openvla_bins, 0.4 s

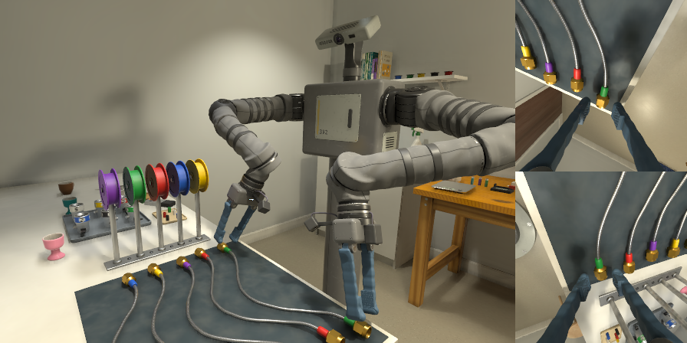R -88 188 839, -41 88 24, -71 -15 -69, 40. L 193 253 536, 2 98 -21, 70 14 70, 40. Camera 407, 0 -98 -21

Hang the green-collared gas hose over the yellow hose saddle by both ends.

124 139 130 129 127 128 1 128 140 126 129 128 127 0
